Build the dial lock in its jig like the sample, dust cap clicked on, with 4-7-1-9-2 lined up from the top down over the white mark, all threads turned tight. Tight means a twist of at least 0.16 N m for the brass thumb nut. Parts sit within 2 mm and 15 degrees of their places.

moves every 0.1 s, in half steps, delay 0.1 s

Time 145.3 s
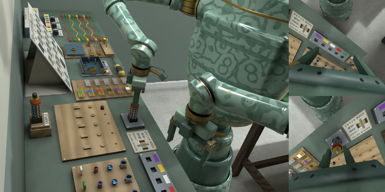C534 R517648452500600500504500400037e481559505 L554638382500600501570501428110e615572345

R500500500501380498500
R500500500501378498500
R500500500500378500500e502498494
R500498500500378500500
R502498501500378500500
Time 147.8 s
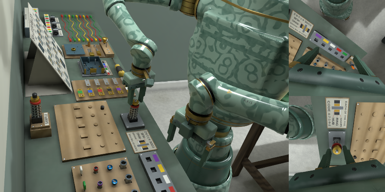C534 R517648452500600500422500438037e481561506 L554638382500600501570501428110e615571345

R500498500500476500463
hold
hold
hold
hold
hold
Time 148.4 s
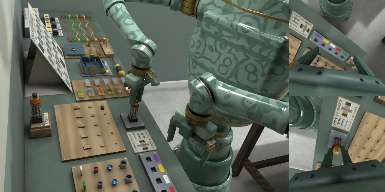C534 R517648452500600500437500422027e481561506 L554638382500600501570501428110e615571345

R502500501500526500500
R502500501500558500500
R502500501500588500500
R502500501499610502500
R500500500499620502500
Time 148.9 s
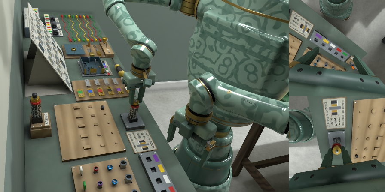C534 R517648452500600500409500459027e481561506 L554638382500600501570501428110e615571345

R500500500499622502500
R499500502497622501500
R499500502499622502500e500496500
R500500500500622500500
R500500500500622500500
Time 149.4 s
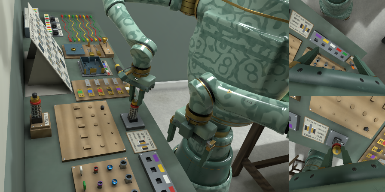C534 R517648452500600500422500563027e481561507 L554637382500600501570501428110e615571345

R502500501499622502500
R501500503499622502500
R501500503500620500500
R499500502500622500500e499494496
R500500500500622500500
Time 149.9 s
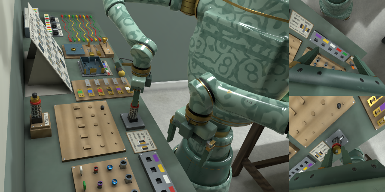C534 R517648452500600499521501598027e481562507 L554638382500600501570501428110e615571345

R502500501500622500500
R502500501500622500500
R502500501500622500500
R500500500500622500500
R500500500500622500500
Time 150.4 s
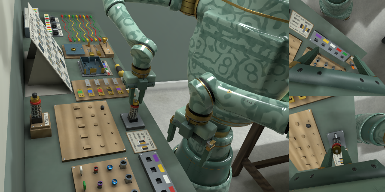C534 R517648452500600500597500526027e481561506 L554638382500600501570501428110e615571345

R499500502499622502500
R499500502499620502500
R499500502499622502500
R501500503500622500500
R501500503500622500500e501498496
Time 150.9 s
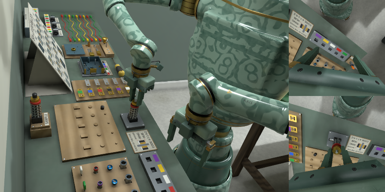C534 R517648452500600500567500425027e481562506 L554638382500600501570501428110e615571345

R502500501500618500500
R502500501499598502500
R499500502499574502500
R499500502500550500500
R500500500500534500500
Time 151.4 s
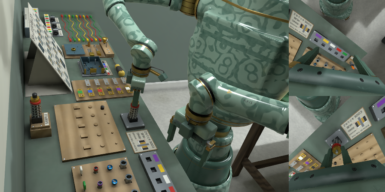C534 R517648452500600500486500401027e481562506 L554638382500600501570501428110e615571345

R502500501500518500500
hold
hold
R502500501500500500510
hold
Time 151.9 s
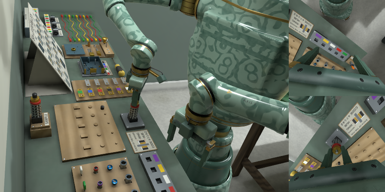C534 R517648452500600500475500403028e481562506 L554638382500600501570501428110e615571345

hold
hold
R500498500500494500500
R499498502500472500500
R500500500500444500500
R500500500500414500500
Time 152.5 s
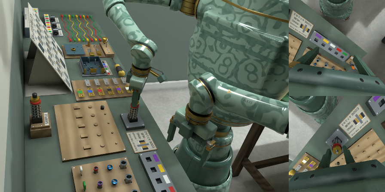C534 R517648452500600500483500401037e481562506 L554638382500600501570501428110e615571345

R500500500500392500500
R502498501503380499500e499494496
R502498501503378499500
R500500500500378500500
R499500502500380500500
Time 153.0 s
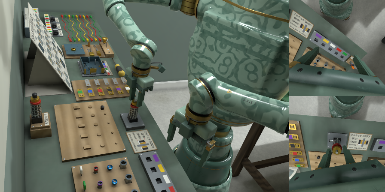C534 R517648452500600500570500429037e481561506 L554637382500600501570501428110e615571345

R499500502500380500500
R500498500500378500500
R502500501500378500500e499494496
R502498501502378501500
R500498500502378501500
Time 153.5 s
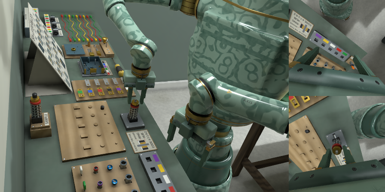C534 R517648452500600499596500529037e481561506 L554638382500600501570501428110e615571345

R500498500501378498500
R500500500501378498500
R500500500500378500500
R500500500500378500500
R502500501500378500500
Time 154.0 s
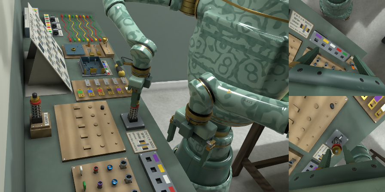C534 R517648452500600500517500599037e481561506 L554637382500600501570501428110e615571345

R502498501500378500500
R502498501500378500500
R500500500500378500500e499492497
R500500500500378500500
R500498500500378500500
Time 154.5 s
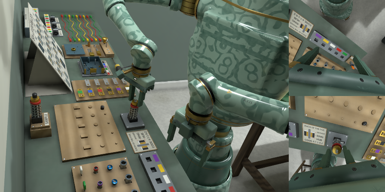C534 R517648452500600500420500560037e481561506 L554638382500600501570501428110e615571345

R501498503503380499500
R501500503503382499500
R500500500500388500500
R500500500500408500500
R500498500500430500500
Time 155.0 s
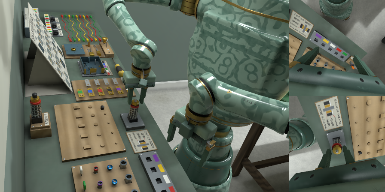C534 R517648452500600500409500458037e481561506 L554638382500600501570501428110e615571345

R500498500500456500500
R500500500500478500463
R502500501500492500500
hold
hold
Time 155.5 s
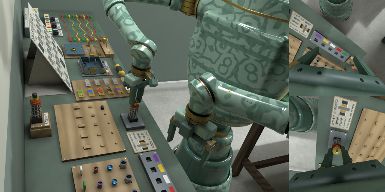C534 R517648452500600500430500428027e481561506 L554638382500600501570501428110e615571345

hold
hold
R500498500500528500500
R500498500500558500500
R502498501498588499500
R502498501498608499500
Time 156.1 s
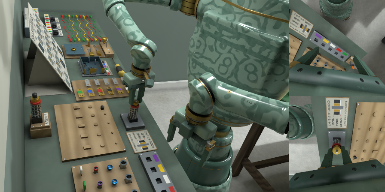C534 R517648452500600500413500450027e481561506 L554638382500600501570501428110e615571345

R502498501500618500500
R500500500500622500500
R500498500499622502500e499494496
R500498500499622502500
R500498500499622502500
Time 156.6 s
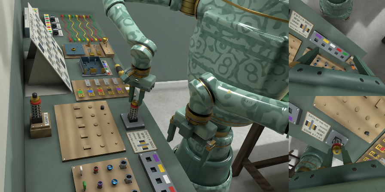C534 R517648452500600500415500552027e481561506 L554638382500600501570501428110e615571345

R500498500499622502500
R500500500499622502500
R500500500500622500500
R499500502500622500500
R499500502500622500500
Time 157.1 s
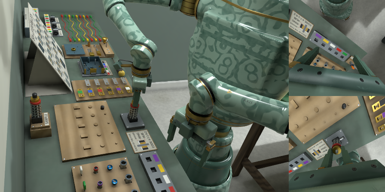C534 R517648452500600500508500600027e481562506 L554638382500600501570501428110e615571345

R501500503500622500500
R502500501500622500500e499494496
R502500501500622500500
R500500500500622500500
R499500502500622500500
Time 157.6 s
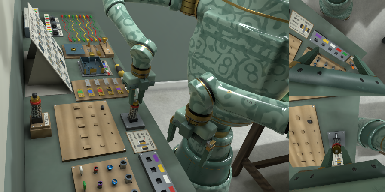C534 R517648452500600500592500538027e481561506 L554638382500600501570501428110e615571345

R499500502500622500500
R501500503499622502500
R502500501501622503500
R500500500500622500500
R499500502500620500500
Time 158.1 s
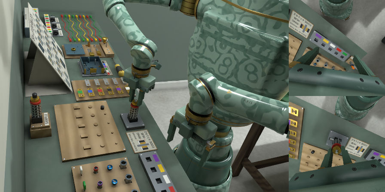C534 R517649452500600500576500435027e481562506 L554638382500600501570501428110e615571345

R501500503499612502500
R501500503499602502500e499494496
R502500501500584500500
R500500500500566500500
R500500500500540500500
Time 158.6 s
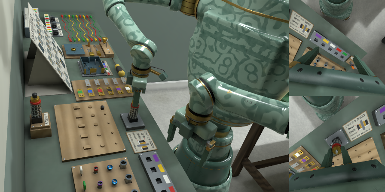C534 R517649452500600500496500400027e481561506 L554638382500600501570501428110e615571345

R502500501500516500500
hold
hold
hold
R500500500500500500510
hold
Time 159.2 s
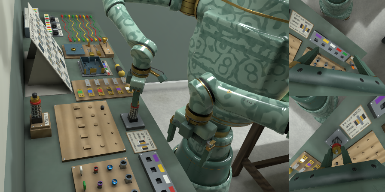C534 R517649452500600500484500401027e481561506 L554638382500600501570501428110e615571345

hold
hold
R502498501500486500500
R502498501500460500500
R500498500501428498500
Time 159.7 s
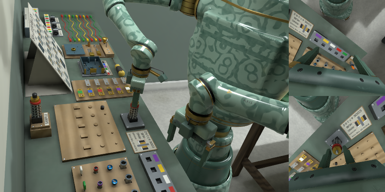C534 R517649452500600500491500400037e481562506 L554638382500600501570501428110e615571345

R499500502501400498500
R499500502500386500500
R502500501500380500500
R502498501502378501500
R500500500502378501500
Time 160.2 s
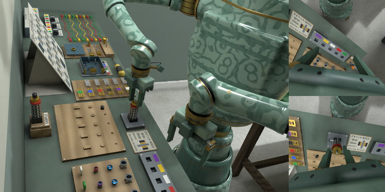C534 R517649452500600500576500435037e481562507 L554638382500600501570501428110e615571345

R500500500500378500500
R500500500500378500500e501496498
R501498503500378500500
R502498501502378501500
R502500501502378501500
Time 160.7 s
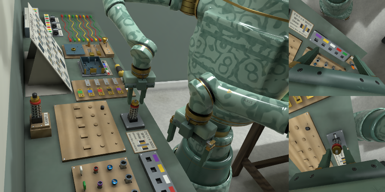C534 R517649452500600500592500538037e481561506 L554638382500600501570501428110e615571345

R500500500501380498500
R500500500501378498500
R500498500500378500500
R500498500500378500500
R499500502500378500500e499492497
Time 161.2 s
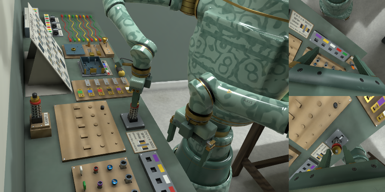C534 R517649452500600500508500600037e481562506 L554638382500600501570501428110e615571345

R499500502500378500500
R502498501500380500500
R502498501500380500500
R502500501500378500500
R500500500500378500500
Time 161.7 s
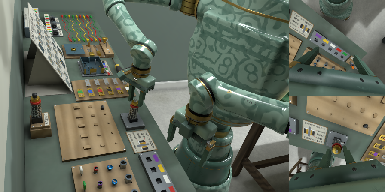C534 R517649452500600500415500553037e481561506 L554637382500600501570501428110e615571345

R500498500500378500500
R500498500502380501500
R500500500503384499500
R500500500501398498500
R500500500500418500500
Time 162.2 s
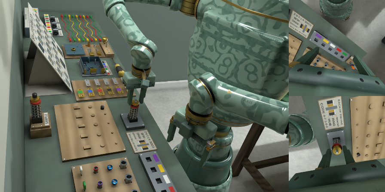C534 R517649452500600500413500451037e481561505 L554638382500600501570501428110e615571345

R502498501500442500500
R502498501500468500500
R500498500500486500463
hold
hold
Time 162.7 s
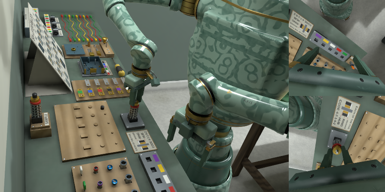C534 R517649452500600500437500422027e481561506 L554638382500600501570501428110e615571345

hold
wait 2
R502500501500526500500
R502500501500558500500
R502500501498588499500
R500500500497610501500e500496500
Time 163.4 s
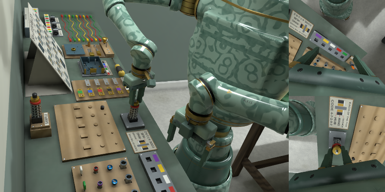C534 R517649452500600500418500442027e481561506 L554638382500600501570501428110e615571345

R500500500499620502500
R500500500500622500500
R500500500499622502500
R499500502499622502500
R500500500499622502500
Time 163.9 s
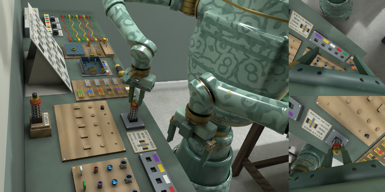C534 R517649452500600500410500544027e481561506 L554638382500600501570501428110e615571345

R500500500500622500500
R501500503500622500500
R501500503499622502500
R502500501499622502500e501496492
R500500500500622500500
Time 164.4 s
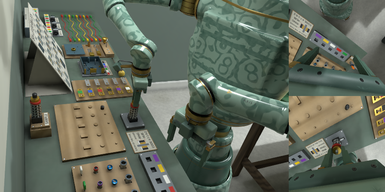C534 R517649452500600499499501600027e481562507 L554638382500600501570501428110e615571345

R500500500500622500500
R499500502500622500500
R501500503500622500500
R502500501500622500500
R502500501500622500500
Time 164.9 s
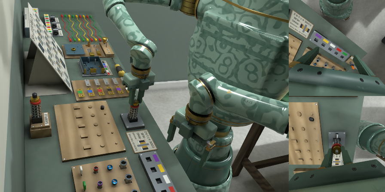C534 R517649452500600500589500546027e481562506 L554638382500600501570501428110e615571345

R500500500500622500500
R499500502500622500500e501498498
R499500502499622502500
R501500503499622502500
R502500501499622502500
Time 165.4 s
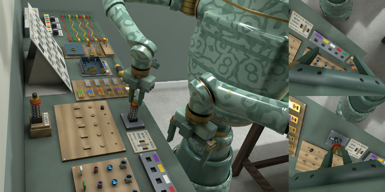C534 R517649452500600500581500442027e481562506 L554638382500600501570501428110e615571345

R500500500500622500500
R499500502500618500500
R499500502499598502500
R501500503499574502500
R502500501500550500500
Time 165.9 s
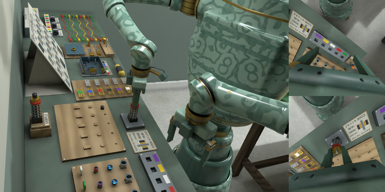C534 R517649452500600500496500400027e481562507 L554638382500600501570501428110e615571345

R502500501500534500500
hold
R502500501500506500500
hold
hold
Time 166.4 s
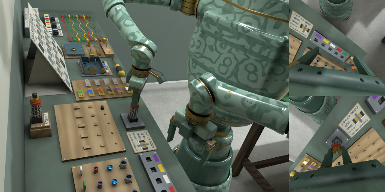C534 R517649452500600500475500403027e481563507 L554638382500600501570501428110e615571345

R500500500500498500510
hold
hold
hold
R500498500500496500500e499492497
R502498501500474500500
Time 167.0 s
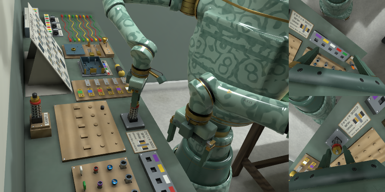C534 R517649452500600500476500403037e481563506 L554638382500600501570501428110e615571345

R502500501500444500500
R501500503501414498500
R499500502501392498500
R500500500500380500500
R500500500500378500500
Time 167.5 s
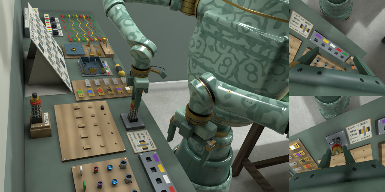C534 R517649452500600500533500405037e481562507 L554638382500600501570501428110e615571345

R500498500502378501500
R500498500502380501500
R502498501500392500500e499492496
R502500501500406500500
R500500500500422500500
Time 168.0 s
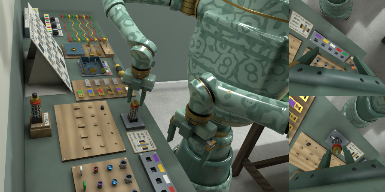C534 R517649452500600500598500483037e481562506 L554638382500600501570501428110e615571345

R500500500500438500463
R499498502500464500500
hold
hold
hold
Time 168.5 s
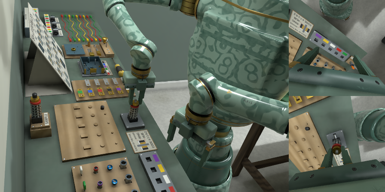C534 R517649452500600500596500528027e481562506 L554638382500600501570501428110e615571345

hold
R502500501500528500500
R502500501500554500500
R502498501500560500500
R500498500500556500500
R500498500500554500500
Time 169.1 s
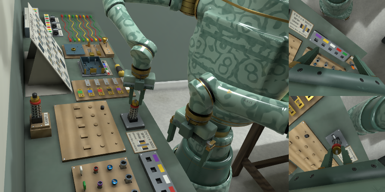C534 R517649452500600500600500498027e481562506 L554638382500600501570501428110e615571345

R500498500500554500500
R502498501500552500500
R502498501500552500500
R502498501499552502500
R500498500499552502500
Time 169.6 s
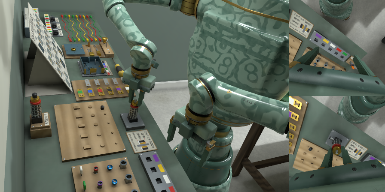C534 R517649452500600500588500452027e481562506 L554638382500600501570501428110e615571345

R500498500500552500500
R499498502500554500500
R501498503500554500500
R502498501500552500500
R500498500500552500500
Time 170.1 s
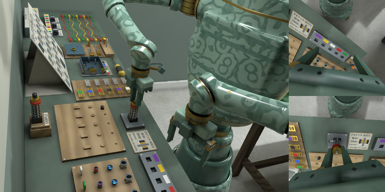C534 R517649452500600500555500417027e481562506 L554638382500600501570501428110e615571345

R500498500499550502500
R500498500499538502500
R502500501500486500500
hold
hold
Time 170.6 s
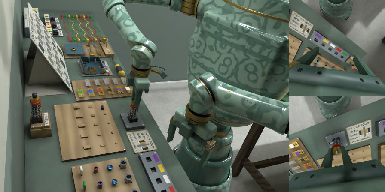C534 R517649452500600500531500405026e481563506 L554638382500600501570501428110e615571345

hold
hold
R500500500500512500500
R500500500500524500500
R500500500500528500500
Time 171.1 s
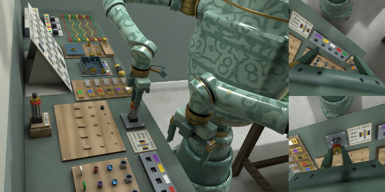C534 R517649452500600500531500405026e481563506 L554638382500600501570501428110e615571345

R499500502500526500500
R499498502500518500500
hold
hold
R502500501500502500536
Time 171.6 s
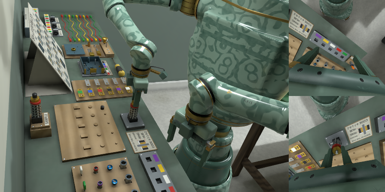C534 R517649452500600500517500401026e481563507 L554638382500600501570501428110e615571345

hold
R500498500
hold
hold
hold
R480494502
